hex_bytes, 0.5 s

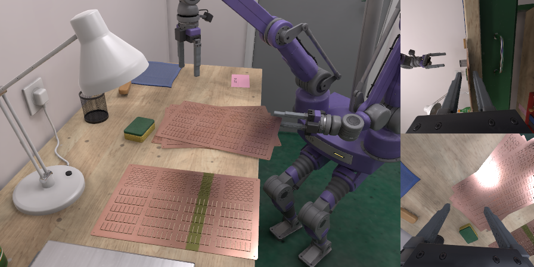R -36 423 1017, 0 100 0, 58 0 -82, 80. L 264 581 957, -97 0 24, 0 100 0, 26. Camera 588, 0 56 83, 100 0 0

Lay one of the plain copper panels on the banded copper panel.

800800800800800800000800800800800800800FFF
